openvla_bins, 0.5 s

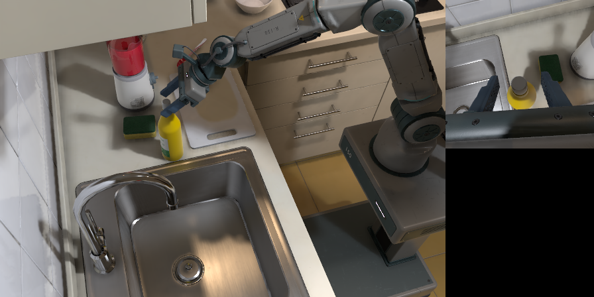R -145 -118 1177, -71 47 52, -9 -80 59, 60. Camera 1993, 1 -60 -80

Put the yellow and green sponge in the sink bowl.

156 113 115 128 128 128 139
